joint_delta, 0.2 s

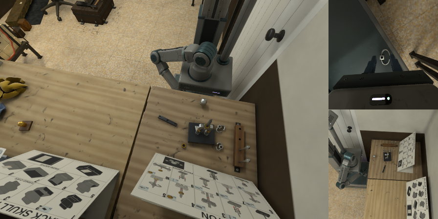R joints 111 113 25 133 28 -59 -12, 195 -42 298, 10 19 -98, 87 -49 -1, 39. Torso joints 296. Base. Camera 760 -78 1526, -40 -11 -91, -21 98 -2

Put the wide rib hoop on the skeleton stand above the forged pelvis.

R480525482489448444596483 B500500500
